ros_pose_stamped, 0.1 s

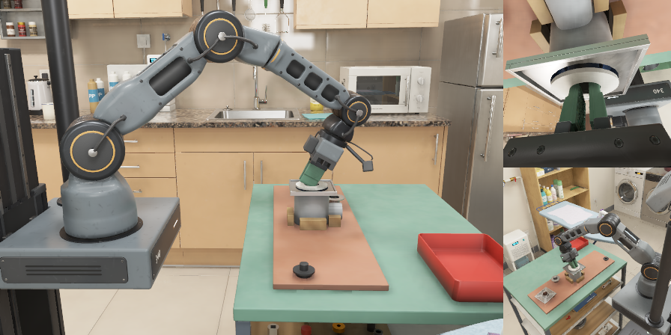R 488 177 116, -48 0 -88, -2 -100 1, 9. Base. Camera 387 -820 399, -3 97 -25, 100 3 -1
pose: {position: {x: 0.4881, y: 0.1770, z: 0.1161}, orientation: {x: 0.969, y: -0.010, z: -0.246, w: 0.000}}
gripper: {position: 0.0094}
base: {forward: 0.0000, left: 0.0000, turn_left: 0.000}

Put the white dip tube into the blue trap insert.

pose: {position: {x: 0.4882, y: 0.1771, z: 0.1090}, orientation: {x: 0.969, y: -0.010, z: -0.245, w: 0.000}}
gripper: {position: 0.0130}
base: {forward: 0.0002, left: 0.0000, turn_left: 0.000}
